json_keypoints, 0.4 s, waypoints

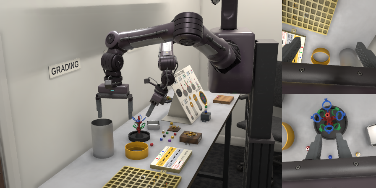R 430 -19 140, 46 4 -89, 0 -100 -4, 28. L 485 397 272, -1 0 -100, 100 0 -1, 110. Base. Camera 134 1566 696, 20 -94 -27, -98 -20 -2
{"right": {"points": [374.4, -23.0, 246.7, 429.7, 5.2, 141.2, 429.7, -42.6, 139.3]}, "left": {"points": [485.4, 397.4, 392.3, 549.7, 397.4, 271.9, 419.8, 397.4, 272.6]}, "base": [0.0, 0.0, 0.000]}

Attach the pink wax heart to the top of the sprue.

{"right": {"points": [357.1, -89.9, 310.6, 366.6, -36.8, 200.4, 364.5, -86.2, 188.2]}, "left": {"points": [485.6, 396.1, 392.7, 549.9, 396.2, 272.4, 419.9, 396.2, 273.0]}, "base": [0.0, 0.1, 0.000]}
